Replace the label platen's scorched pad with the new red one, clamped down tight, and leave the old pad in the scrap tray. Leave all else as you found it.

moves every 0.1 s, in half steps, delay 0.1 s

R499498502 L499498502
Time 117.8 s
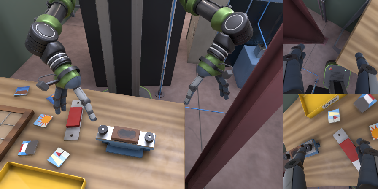C547 R451616338511590458415530542126t500425646i512574647m488574647e428556454 L560616357507594468403499475126t500575645i512426647m488426647e542555459

hold
R499498504 L499498504 B501501500
R496500505 L496498507 B502502499
R496500507 L495500509 B503503498
R496500507 L495500511 B504503498
R495498509500498500500 L494500515500498500500 B505504498
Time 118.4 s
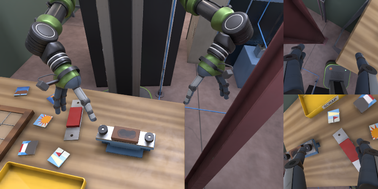C547 R451616338511590458415530543126t500425646i512574647m488574647e428556454 L560615357507595468403499476126t500575645i512426647m488426647e542555459

R493498510 L491498516 B506505497
R492498512 L491498518 B507506496
R490498514500498500500 L490498520500498500500 B508506496
R489498516 L489500524 B508507496
R487500517500498500500 L487500525500498500500 B509508495
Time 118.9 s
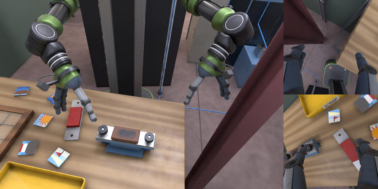C547 R451615337511590458415530542126t500425646i512574647m488574647e431556454 L561616357507595468403499476126t500575645i512426647m488426647e544556459

R488500520500498500500 L486498527500498500500 B510509494
R488500520500496500500 L483500531500496500500 B511509494
R486498519 L483498531 B511509495
R484498518 L482500532 B511510494
R483498522500498500500 L482498532500498500500 B512511494
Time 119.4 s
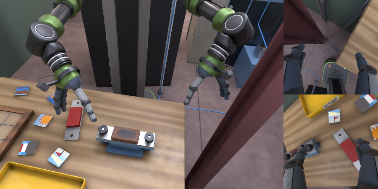C547 R451616337511590458415531542126t500425646i512574647m488574647e437556453 L561616357507595468403499475126t500575645i512426647m488426647e546556460

R483498522500496500500 L482500534500496500500 B513511493
R483498524 L481500536 B513511493
R483500522500496500500 L481500536500496500500 B513511493
R483500524 L481498536 B513511493
R483500524500496500500 L481498538500496500500 B514511493
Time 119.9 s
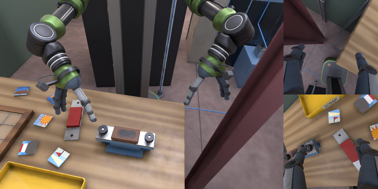C547 R451615337511590458415531543126t500425646i512574647m488574647e444556452 L561616356507595468403499475126t500575645i512426647m488426647e550556461

R483500524 L479500538 B514512493
R483498524500496500500 L479500538498496499500 B514512493
R483498524500496500500 L481500538 B514512493
R483498524 L481498538499496502500 B513511493
R483500524500496500500 L479498538 B513511493
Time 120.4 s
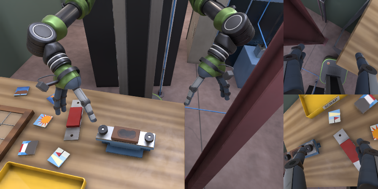C547 R451615337511590458415531542126t500425646i512574647m488574647e452555450 L561616356507594468403499476126t500575645i512426647m488426647e555556462

R483500524 L479498536500496500500 B513511493
R483498524500496500500 L480498534 B513511493
R484498520 L482500532500496500500 B512511494
R486498521 L484500533 B512510494
R486500521500498500500 L484500533 B511510494
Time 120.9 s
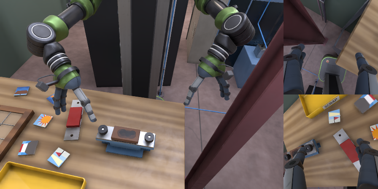C547 R451615337512590458415531542126t500425646i512574647m488574647e460555447 L561616356507595468403499476126t500575645i512426647m488426647e561554463

R486500521 L485498529500498500500 B510509494
R486500519500496500500 L484500529500498500500 B510508495
R487498517 L486498527 B509507496
R489500516 L487500525500498500500 B508507496
R490500514499498502500 L488500521500498500500 B507507496
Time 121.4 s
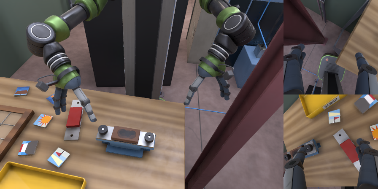C547 R451615337512590458415531542126t500425646i512574647m488574647e466555444 L561616356506595468403498476126t500575645i512426647m488426647e566553464

R492498514 L490498520 B507506496
R492498512 L493498517498498499500 B506505497
R493498509 L494498515 B505504497
R493500509500498500500 L492500512500498500500 B504503498
B503502499
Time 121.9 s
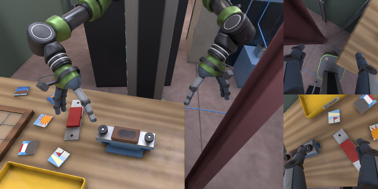C547 R451616337511590458415530543126t500425646i512574647m488574647e470554443 L561615356507594468403499476126t500575645i512426647m488426647e570551464

R496498505 L496500507 B502502499
R497498503
hold
hold
hold
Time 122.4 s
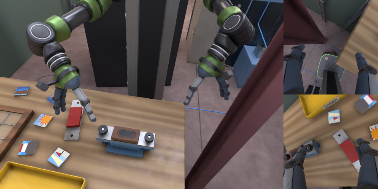C547 R451615337511590458415530542126t500425646i512574647m488574647e471554442 L560616356507595468403498475126t500575645i512426647m488426647e571551464

L499498502
hold
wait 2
R499496502 L499496502
R499486502e500486500 L499486502e500486500
R499470502e500472500 L499472502e500472500
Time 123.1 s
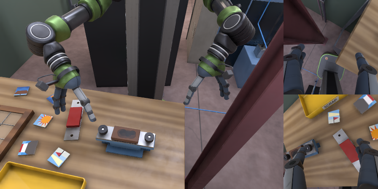C547 R451615337511590458415530542126t500425646i512574647m488574647e471554442 L560615356507595468403498475126t500575645i512426647m488426647e571551464

R501462502e500460500 L502462501e500460500
R501466502e500464500 L502466501e500464500
hold
R500492500
L499498502
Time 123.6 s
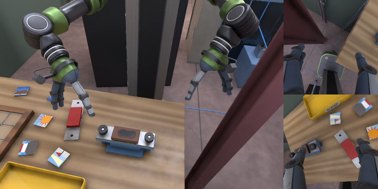C547 R451609338511590458415530542126t500425646i512574647m488574647e471548442 L560609356507594468403499475126t500575645i512426647m488426647e571545464

hold
hold
hold
R504498499502504501500t500506500i500494500m500494500 L490496493498508499500t500494500i500506500m500506500
R511498497504510499500t500512500i500488500m500488500 L477492485498520499500t500488500i500512500m500512500
R519498493509516498500 L457484469496536499500t500488500i500512500m500512500
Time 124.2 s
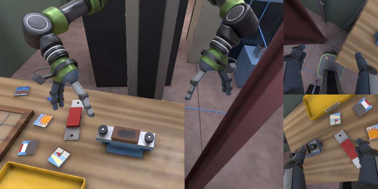C547 R451609337510590458415530543125t500428646i512570647m488570647e471548442 L560609356506594467403499478126t500572646i512429647m488429647e571545464

R526498489513524498500t500511499i500490499m500490499 L439480458495550496500t500489500i500511500m500511500
R534500485520530497500t500511500i500489500m500489500 L421476442495564495500t500489500i500511500m500511500
R540500482524538496500t500511500i500489500m500489500 L408476434497574495500t500489500i500511500m500511500
R546500478526544497500t500512500i500488500m500488500 L402480428502580492500t500489500i500511500m500511500
R551498475526548495500t500511500i500489500m500489500 L398486427507582491500t500489500i500511500m500511500
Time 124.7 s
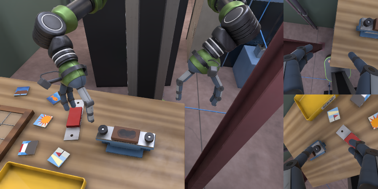C547 R457609334505595469426524563089t500446646i512553647m488553647e469548444 L545605345495593465402502518090t500554646i512447647m488447647e574549450

R553498474526550495500t500511500i500488500m500488500 L398496427514582487500t500489500i500511500m500511500
R553496474526550495500t500512500i500488500m500488500 L400504428519580483500t500489500i500511500m500511500
R551496475526548495500t500512500i500488500m500488500 L404512429525578478500t500489500i500512500m500512500
R548496476524546494500t500512500i500488500m500488500 L407516432527574477500t500488500i500512500m500512500
R540498482522540496500t500505499i500496499m500496499 L416518439529566477500t500496499i500503499m500503499
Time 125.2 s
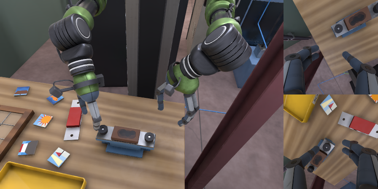C547 R467609329499599487454511588055t500463646i512536647m488536647e463549439 L523606330490598481429506570058t500538646i512463647m488463647e567548415

R533498487518534497500t500516496i500487497m500487497 L427518450526556480500t500484496i500512498m500512498
R526498491513524498500t500504499i500497499m500497499 L444512463519544483500t500497499i500502499m500502499
R518498495511518499500t500514497i500489498m500489498 L461508476513532489500t500486497i500511498m500511498
R513498499t500495502i500503502m500503502 L480504490508518494500t500504502i500499501m500499501
L492502498
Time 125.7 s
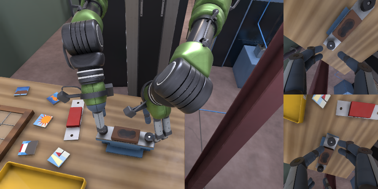C547 R473610326500600499473501596030t500477643i512525645m488525645e462550430 L510609321499600499459501591034t500524644i512474645m488474645e552534384

hold
hold
Lt500501500
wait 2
L501498502
L503496505
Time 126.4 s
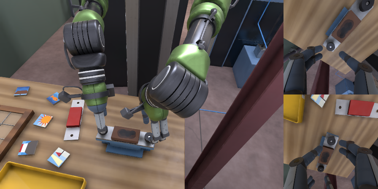C547 R474609326500600500474500597042t500470646i512529647m488529647e462550429 L509610321500600500461500592042t500530646i512471647m488471647e550532381

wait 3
R501498502
hold
hold
R501510502t500501500i500498500m500498500 L501512502500496500500t500495500i500505500m500505500
R501524504t500510498i500492498m500492498 L499526502500494500500
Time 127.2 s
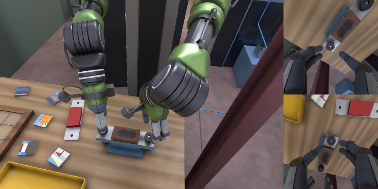C547 R474609326500600500474500597042t500470646i512529647m488529647e462550429 L510609321500600500461500592042t500530646i512471647m488471647e550532382

R499542504t500503500i500496500m500496500 L499542502500490500500t500499500i500501500m500501500
R499550502501502498500t500508498i500493498m500493498 L498548499498490499500t500493498i500506499m500506499
R499546502t500517494i500485496m500485496 L499544502t500499500i500501500m500501500
R499534502t500504499i500497499m500497499 L499534502t500493498i500505499m500505499
R499520502t500495502i500504501m500504501 L501520502t500501501i500499501m500499501
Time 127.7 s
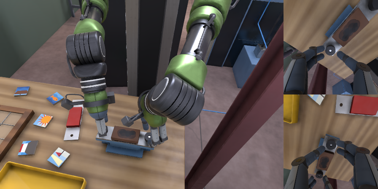C547 R474617326500600500475500597023t500480643i512520645m488520645e462550429 L509617321500600500456500590030t500524645i512477646m488477646e549530379

Rt500489505i500508503m500508503 L501508502i500499500m500499500
Rt500489504i500507503m500507503
R501500502t500495501i500503501m500503501
Rt500499500i500501500m500501500
Rt500501499i500499499
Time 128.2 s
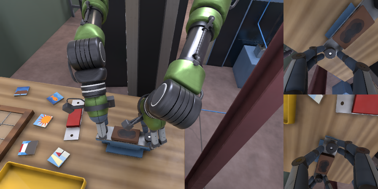C547 R473620326501600500475500597034t500474646i512525647m488524647e462550428 L509620321500600500455500589031t500524646i512476646m488476646e548529378

Rm500499500
Rt500505500i500495500m500495500 Lt500496500i500503500m500503500
R501498502499498502500t500505500 L501498502500498500500t500495500i500504500m500504500
Rt500505500i500496500m500495500 L501498502500496500500t500495500i500504500m500504500
R502498501500494500500t500505500i500495500m500494500 L501498502500494500500t500495500i500504500m500504500
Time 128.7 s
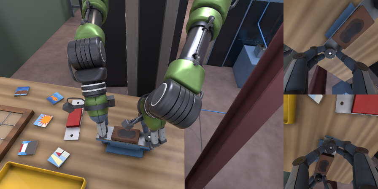C547 R473620326500600500475500597025t500478646i512521647m488521647e462550429 L509620321500600500455500589026t500521646i512479646m488479646e548529378

R502498501500492500500t500501500i500495500 L502498501500492500500t500500499i500504500m500504500
R501498502500486500500t500507497i500495498m500495498 L502498501500488500500i500499500m500504500
R501498502500478500500t500519491i500486494m500486494 L501498502500478500500t500497499i500501500m500499500
R501498502500448500500t500529485i500479490m500478490 L501498502500448500500t500484495i500509497m500508497
R501498502500416500500t500527486m500480491 L499498502499416502500t500472488i500519493m500517493
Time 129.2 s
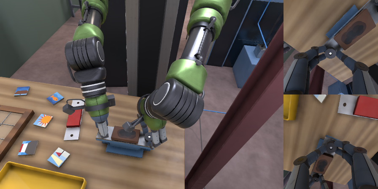C547 R474620326500600501465500594019t500481644i512517646m488517646e462550428 L509620321501600500446500584024t500521645i512480647m488481647e549530379

R501496504498388499500t500528486i500479491m500479490 L500498500498388501500t500467483i500524490m500523490
R501496502498374499500t500528485i500479491m500478490 L500498500498374501500t500467482i500525489m500523490
R501496502499368498500t500529485i500478491 L502496499498368499500t500469483i500524489m500522490
R501496502501366498500 L502496499499368502500t500470484i500523490m500521491
R501496502501366498500m500478490 L502496499499368502500t500471485m500520491
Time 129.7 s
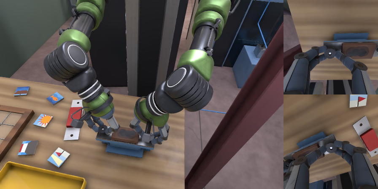C547 R474620327499600500408499539017t500482644i512517646m488516646e462550420 L509620321501600500402501519019t500518645i512482646m488483646e556540393

R501496502500368500500 L504496499498368501500
R501496502500372500500 L504496499498370501500i500522491
R501496502500378500500 L504496499498376501500t500472486
R501494502502402499500 L502496499496402501500m500519492
R501494502502440499500 L502496501496440501500
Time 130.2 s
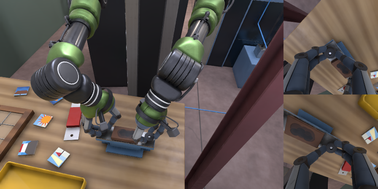C547 R474620327500600499413499450017t500482644i512517646m488516646e461548405 L509620320500600501426501433019t500518645i512482646m488483646e560546407

hold
R501496502500492500500
hold
L504496501
Rt500521490i500483493m500483493 L504496501500500500500t500479490i500517493m500515494
Rt500508497i500494498m500494498 Lt500492497i500506498m500505498
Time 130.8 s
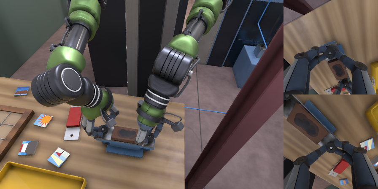C547 R474620327500600500424500435017t500482644i512517646m488516646e462547401 L509620320500600500439500421019t500518645i512482646m488483646e560546409

R503496503500502500500t500499500i500501500m500501500 L504496501500502500500t500501500i500499500m500499500
R503496503500504500500t500498500i500502500m500502500 L503496503500504500500t500502500i500498500m500498500
R503496503500506500500t500497500i500503500m500503500 L501496502500506500500t500503500i500497500m500497500
R501496502500508500500t500496500i500503500m500503500 L501496502500508500500t500503500i500496500m500496500
R501496502500516500500t500494501i500507500m500507500 L501496502500516500500t500506500i500495500m500493500
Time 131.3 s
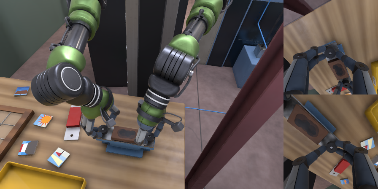C547 R474620327500600500423500437024t500479644i512520646m488520646e462547401 L509620320500600500438500422026t500522645i512479646m488480646e560546409

R502496501500546500500i500507500m500507500 L503498503500546500500
R502496501500580500500i500505500 L501496502500580500500
R499496502500608500500t500498500i500502500m500502500 L501496502500608500500
R499494502500624500500 L499494502500624500500i500499500
R502496501500630500500 L499494502499632502500
